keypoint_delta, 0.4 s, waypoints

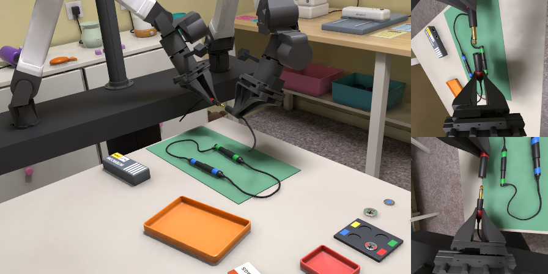R -13 391 1056, 44 89 -15, -83 34 -45, 12. L 47 391 957, -45 87 -18, 77 49 41, 15. Camera 1259, -3 43 90, 100 8 0

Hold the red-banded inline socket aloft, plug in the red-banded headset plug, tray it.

R508500493491504493507497503 L500500500492495496508505504
